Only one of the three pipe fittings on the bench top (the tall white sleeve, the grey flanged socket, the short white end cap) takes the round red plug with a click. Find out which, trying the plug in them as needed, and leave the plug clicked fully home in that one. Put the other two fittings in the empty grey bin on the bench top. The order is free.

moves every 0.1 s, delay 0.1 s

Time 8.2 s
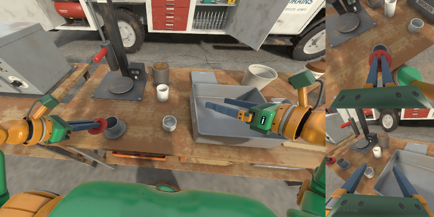C552 R543568311454549574589523540080e588582248 L435595305534577554585500447009e408585238

hold
hold
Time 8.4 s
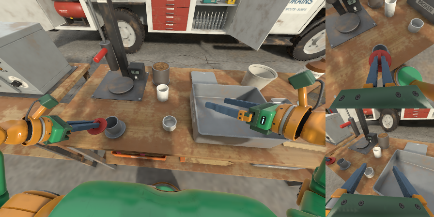C552 R543568311454549574589523540080e588582248 L435595305534577554585500447009e408585238

L504501506
L509502513
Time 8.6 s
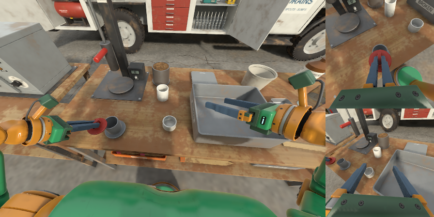C552 R543568311454549574589523540080e588582248 L435595306534577553585499447009e408584239

L512502517
L513502518
